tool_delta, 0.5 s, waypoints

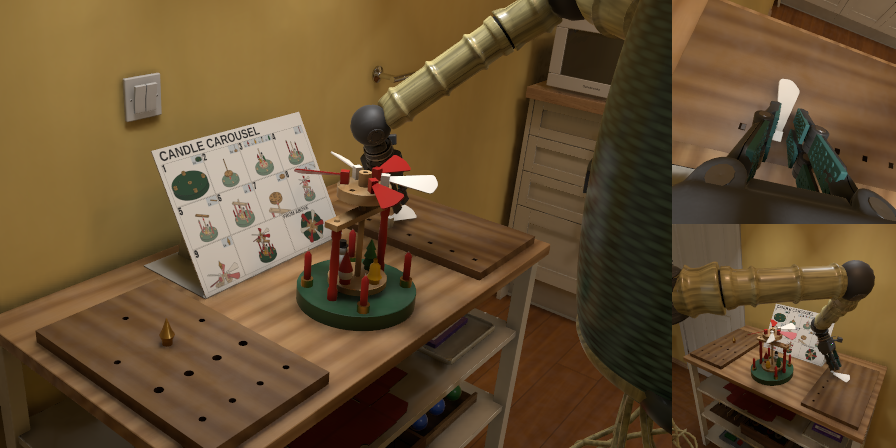R 175 665 1623, 32 87 37, 77 -1 -63, 20. Base. Camera 752, 2 41 91, 100 -6 0

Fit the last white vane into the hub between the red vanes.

R486500526502501501508 B500500500
